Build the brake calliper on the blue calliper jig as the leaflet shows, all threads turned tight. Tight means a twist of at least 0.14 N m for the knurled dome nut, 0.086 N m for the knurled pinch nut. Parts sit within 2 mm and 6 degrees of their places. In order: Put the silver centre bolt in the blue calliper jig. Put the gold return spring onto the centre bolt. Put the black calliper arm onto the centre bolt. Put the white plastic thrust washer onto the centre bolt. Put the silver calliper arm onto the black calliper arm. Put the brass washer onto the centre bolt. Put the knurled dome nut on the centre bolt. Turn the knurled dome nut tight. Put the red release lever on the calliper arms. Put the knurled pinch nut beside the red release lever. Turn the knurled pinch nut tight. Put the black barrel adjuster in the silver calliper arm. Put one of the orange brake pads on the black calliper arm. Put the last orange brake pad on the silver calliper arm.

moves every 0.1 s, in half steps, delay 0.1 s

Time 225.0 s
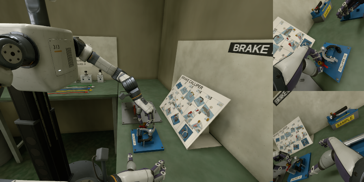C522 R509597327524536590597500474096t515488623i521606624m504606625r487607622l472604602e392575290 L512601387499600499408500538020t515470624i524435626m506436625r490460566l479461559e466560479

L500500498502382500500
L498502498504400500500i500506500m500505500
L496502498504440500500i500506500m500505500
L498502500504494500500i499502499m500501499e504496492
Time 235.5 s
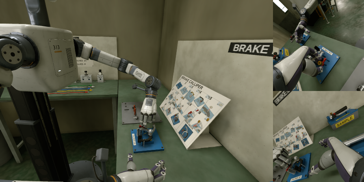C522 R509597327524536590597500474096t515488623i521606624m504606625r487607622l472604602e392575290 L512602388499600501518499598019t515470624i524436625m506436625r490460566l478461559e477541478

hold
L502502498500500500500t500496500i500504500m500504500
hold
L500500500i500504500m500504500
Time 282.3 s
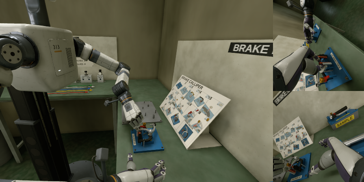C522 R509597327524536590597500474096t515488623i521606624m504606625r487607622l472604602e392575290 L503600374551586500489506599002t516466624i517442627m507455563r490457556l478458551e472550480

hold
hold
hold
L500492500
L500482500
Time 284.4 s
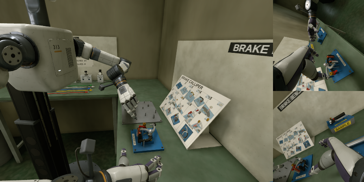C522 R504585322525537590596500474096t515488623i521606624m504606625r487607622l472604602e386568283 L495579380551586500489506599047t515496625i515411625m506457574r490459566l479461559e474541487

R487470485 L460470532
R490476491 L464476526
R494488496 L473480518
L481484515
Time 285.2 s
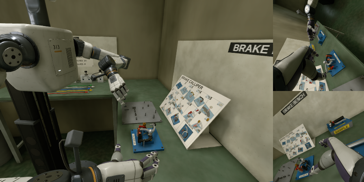C522 R500577318524536590597500474096t515488623i521606624m504606625r487607622l472604602e383564280 L484570389551586500489506599047t515496625i515411625m506457574r490459566l479461559e473537494

hold
hold
hold
hold
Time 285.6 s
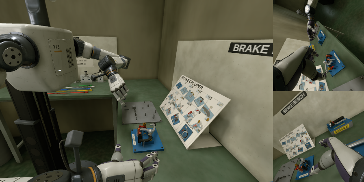C522 R500577319524536590597500474096t515488623i521606624m504606625r487607622l472604602e383564280 L484570389551586500489506599047t515496625i515411625m506457574r490459566l479461559e473537494

hold
hold
hold
hold
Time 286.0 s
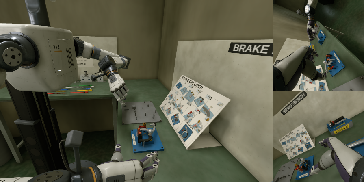C522 R500577319524536590597500474096t515488623i521606624m504606625r487607622l472604602e383564280 L484570389551586500489506599047t515496625i515411625m506457574r490459566l479461559e473537494

done
